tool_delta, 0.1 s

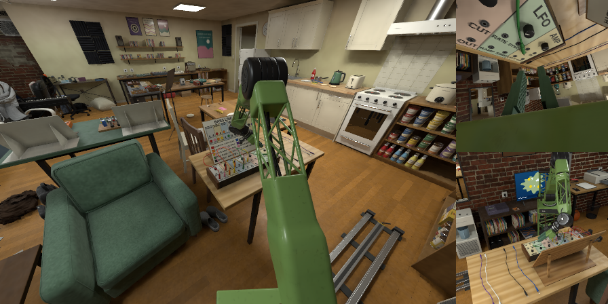R 235 566 894, 73 68 9, -13 0 99, 22. Base. Head -2 35. Camera 1493, 0 57 82, 100 0 0

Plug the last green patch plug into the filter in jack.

R500498503500499500500 B500500500 E499500
